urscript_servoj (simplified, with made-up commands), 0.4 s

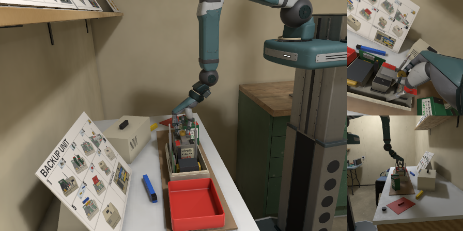R joints 1 60 119 -36 24, 533 21 142, 3 25 -97, 94 -34 -6, 8, tips 20 31 124, 15 63 125, 7 45 63. Torso joints 952. Camera 785 1007 587, -20 -92 -35, -97 23 -5
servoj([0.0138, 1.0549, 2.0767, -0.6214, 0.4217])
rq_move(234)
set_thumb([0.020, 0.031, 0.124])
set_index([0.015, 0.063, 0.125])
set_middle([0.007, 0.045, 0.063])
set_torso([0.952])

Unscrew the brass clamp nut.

servoj([-0.0047, 1.0377, 2.0668, -0.5828, 0.1725])
rq_move(255)
set_thumb([0.018, 0.064, 0.109])
set_index([0.022, 0.029, 0.109])
